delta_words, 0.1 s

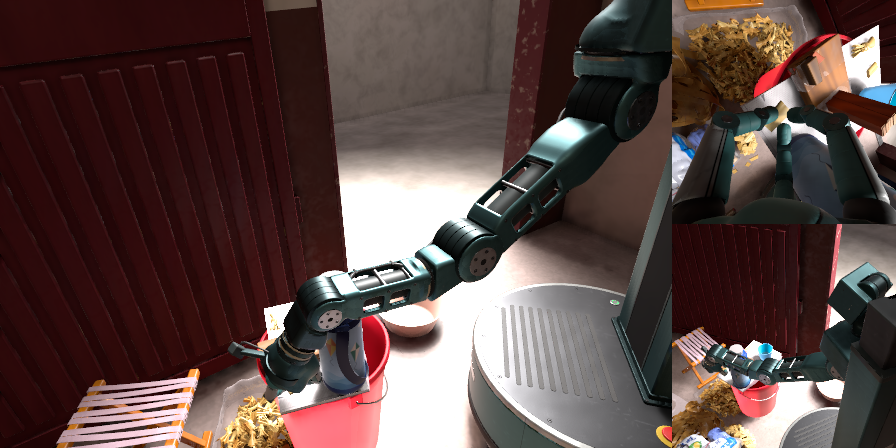R -144 603 537, -17 87 47, 65 -25 71, 13, tips 0 -17 151, 11 7 150, -12 7 151. Camera 979, -4 46 89, 100 9 0

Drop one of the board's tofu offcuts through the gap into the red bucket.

R right 1 up 12 near 2 tipaway 0 close 1t500500500i500500500m501500500
